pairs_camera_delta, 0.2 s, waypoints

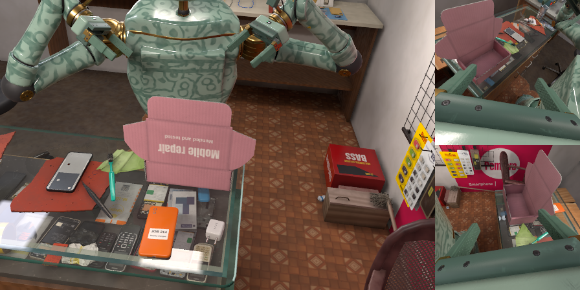R -263 -247 988, 74 66 11, -13 30 -95, 110. L 71 -251 1015, -75 66 -2, -49 -53 69, 110. Base. Camera 661, 6 -81 -58

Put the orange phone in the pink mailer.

R: position x=+0 y=+1 z=+0 | L: position x=+0 y=+1 z=+0 | base forward=+24 left=+12 turn_left=-1.6
